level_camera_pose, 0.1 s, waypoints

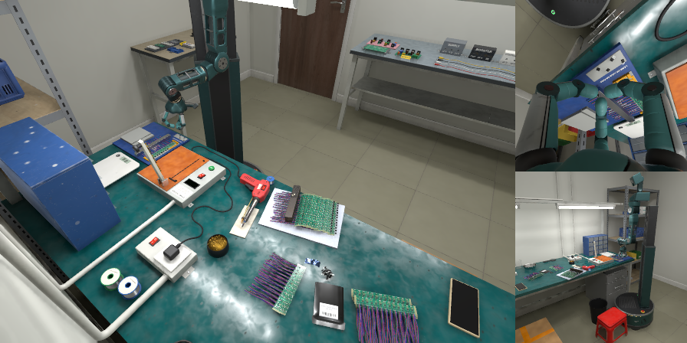R -400 741 1173, -16 98 -10, -23 -14 -96, 12, tips 0 -14 136, 12 7 136, -12 7 136. Base. Camera 1560, 0 66 75, 100 0 0
R400685543484598490477486404012t500500500i500500500m500500500 B500500500

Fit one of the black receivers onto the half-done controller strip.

R402692544500600499501499400012t500500501
